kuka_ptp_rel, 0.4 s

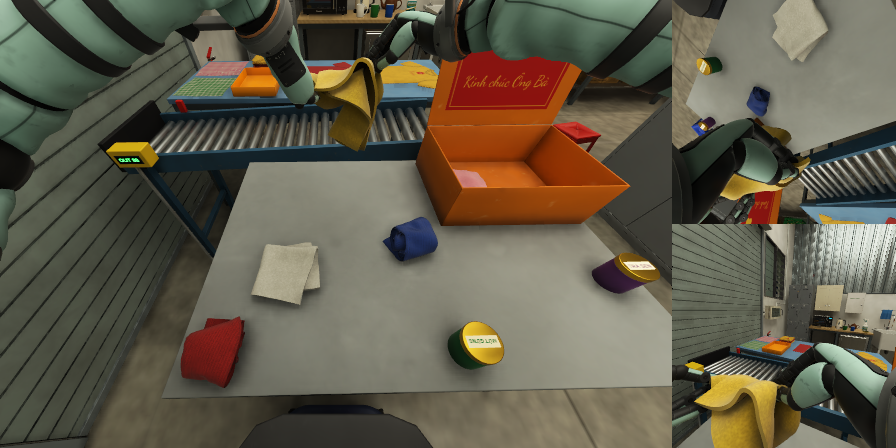R joints 115 67 -76 95 98 -38 83, 637 -51 356, 13 73 -67, 97 5 24, 0, tips 7 34 103, 18 42 105, 1 48 107. L joints 109 51 -54 93 112 -96 -66, 622 53 332, 92 -7 -39, 37 51 78, 0, tips 11 -31 105, 18 -39 105, 3 -40 106. Torso joints 149. Base. Head 0 36. Camera 213 0 473, 64 0 -77, 0 -100 0

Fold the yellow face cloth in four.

R: PTP_REL {A1 -1.11, A2 -0.13, A3 0.33, A4 0.27, A5 -0.72, A6 1.84, A7 0.18}
R: GRIP(0.4)
L: PTP_REL {A1 8.77, A2 -4.84, A3 -3.79, A4 -15.17, A5 15.57, A6 -14.15, A7 -6.30}
